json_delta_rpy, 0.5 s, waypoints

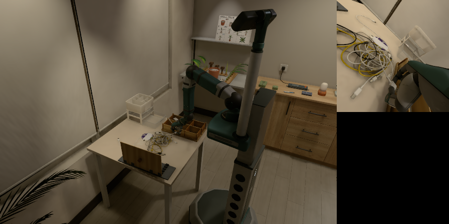R 512 -52 42, 0 -4 -100, 100 -9 0, 3, tips 17 33 106, 18 59 107, 6 45 63. Base. Camera -329 1239 1151, 50 -70 -51, -82 -58 0

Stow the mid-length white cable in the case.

{"arm": {"position": {"x": 9.3, "y": -8.3, "z": 121.4}, "rotation": {"roll": 0.9, "pitch": 26.5, "yaw": 14.7}, "grip": 0.00, "thumb": {"thumb_x": 1.5, "thumb_y": 5.9, "thumb_z": -3.2}, "index": {"index_x": 1.3, "index_y": -6.9, "index_z": -3.2}, "middle": {"middle_x": 0.0, "middle_y": 0.0, "middle_z": -0.1}}, "base": {"forward": 0.1, "left": 0.0, "turn_left": 0.0}}
